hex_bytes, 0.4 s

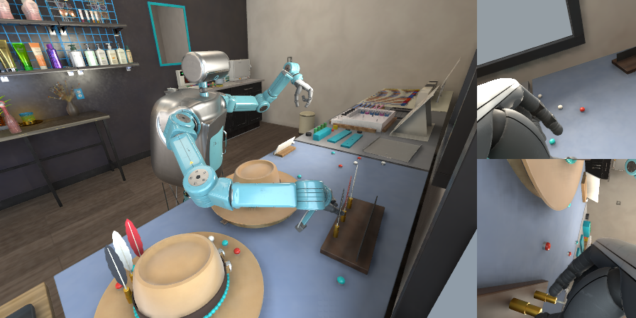R 283 447 537, 76 64 6, -7 0 100, 14, tips 15 26 124, 15 67 126, 7 43 75. L 323 257 1149, -23 91 -35, -83 0 55, 18, tips 15 -23 124, 15 -70 125, 6 -43 74. Base. Camera 1320, -3 44 90, 100 6 0

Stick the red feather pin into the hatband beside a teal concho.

8067FD92480B800809DAE800800800800800800800800800800800800800800800CE6800800800800800800800800800800800800
